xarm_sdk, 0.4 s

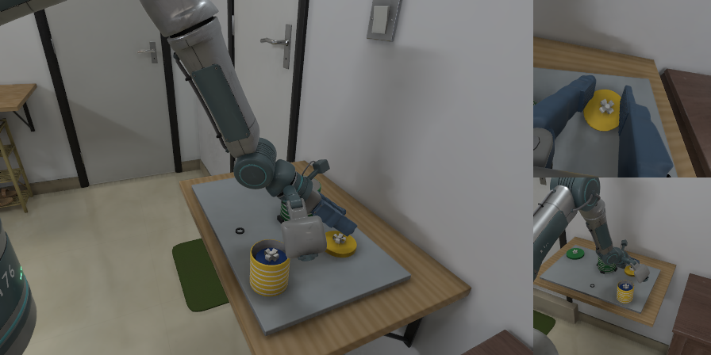R 784 -68 78, 76 -27 -59, -26 -96 10, 42. Camera 404 -504 477, 35 81 -46, 93 -37 4
arm.set_servo_cartesian([784.2, -68.0, 77.7, 170.0, -52.9, -7.0])
arm.set_gripper_position(394)

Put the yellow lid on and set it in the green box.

arm.set_servo_cartesian([784.0, -68.3, 58.2, 170.0, -52.7, -6.9])
arm.set_gripper_position(348)
